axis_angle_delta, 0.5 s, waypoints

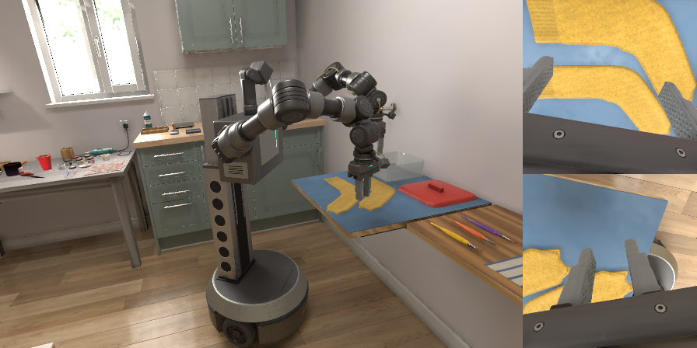R 568 -248 106, 0 1 -100, -47 -89 0, 32. L 571 100 176, 0 0 -100, 47 -88 0, 110. Base. Camera 666 -1244 531, -40 86 -32, 91 40 -7

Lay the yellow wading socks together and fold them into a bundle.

right position: -0.1 -0.1 0.0; rotation: 0.64 -0.77 0.00 0.1
left position: 0.0 -0.2 0.0; rotation: 0.96 -0.23 -0.17 0.1
base: 0.0 0.0 7.6
